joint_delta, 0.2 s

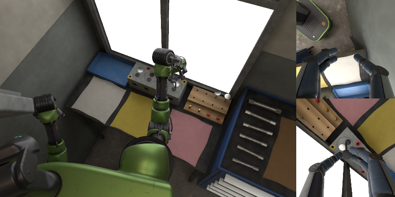R joints 10 29 107 -36 -109 -140, 580 -374 223, 0 0 -100, -34 94 0, 17, tips 0 -16 145, 12 17 146, -12 19 147. L joints 0 4 131 -25 -102 -153, 469 268 164, 0 0 -100, 76 64 0, 40, tips 0 29 146, 12 -28 147, -12 -28 147. Torso joints 598. Base. Camera -28 -263 1247, 44 4 -90, -6 -100 -7

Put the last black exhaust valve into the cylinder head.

R441519465476487546485t500509497i500495498m500491497 L500500500501500500499t500500500i500500500m500500500 B500500500
